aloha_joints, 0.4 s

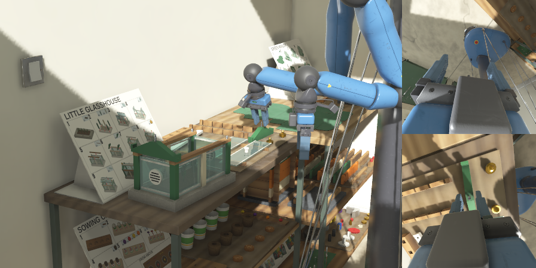R joints 17 -9 108 -20 -103 99, 326 -368 79, -18 -30 -94, -87 50 0, 32. L joints 15 -35 142 0 -107 -15, 211 251 155, 0 0 -100, 0 -100 0, 94. Torso joints 776. Base. Camera 384 2105 734, 7 -96 -28, -100 -8 1
[0.266, -0.614, 2.479, 0.001, -1.865, -0.267, 1.00, 0.291, -0.162, 1.886, -0.355, -1.797, 1.736, 0.34, 0.776, 0.000, 0.000, 0.000]

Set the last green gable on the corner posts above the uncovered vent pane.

[0.267, -0.614, 2.478, 0.001, -1.865, -0.268, 1.00, 0.293, -0.161, 1.803, -0.350, -1.715, 1.756, 0.34, 0.776, 0.000, 0.000, 0.000]
